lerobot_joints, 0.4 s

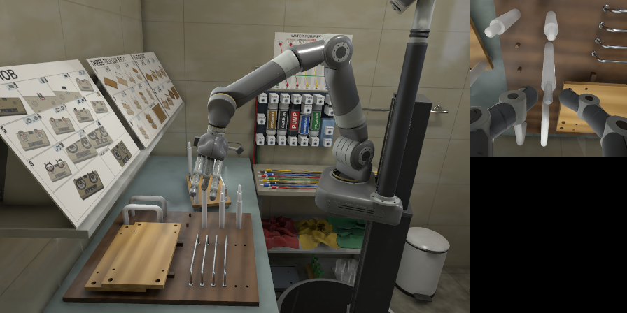R joints -47 18 -11 103 -14 56 -91, 518 328 197, 18 7 -98, -37 93 0, 24, tips 0 -25 176, 30 125 157, 0 22 178, -30 125 157. Torso joints 694. Camera 68 1226 647, 34 -88 -33, -93 -37 3
{"j1.pos": -46.6, "j2.pos": 17.8, "j3.pos": -11.4, "j4.pos": 103.4, "j5.pos": -14.1, "j6.pos": 56.2, "j7.pos": -91.2, "grip.pos": 16, "thumb_x.pos": 0.0, "thumb_y.pos": -24.6, "thumb_z.pos": 175.5, "index_x.pos": 30.3, "index_y.pos": 124.5, "index_z.pos": 156.7, "middle_x.pos": 0.0, "middle_y.pos": 22.5, "middle_z.pos": 178.1, "ring_x.pos": -30.3, "ring_y.pos": 124.8, "ring_z.pos": 156.9, "t1.pos": 694.1}

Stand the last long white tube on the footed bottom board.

{"j1.pos": -48.3, "j2.pos": 18.4, "j3.pos": -13.5, "j4.pos": 103.8, "j5.pos": -12.6, "j6.pos": 55.0, "j7.pos": -91.8, "grip.pos": 16, "thumb_x.pos": 0.0, "thumb_y.pos": -24.0, "thumb_z.pos": 175.5, "index_x.pos": 30.3, "index_y.pos": 124.6, "index_z.pos": 156.6, "middle_x.pos": 0.0, "middle_y.pos": 22.6, "middle_z.pos": 178.0, "ring_x.pos": -30.3, "ring_y.pos": 124.6, "ring_z.pos": 157.6, "t1.pos": 693.4}
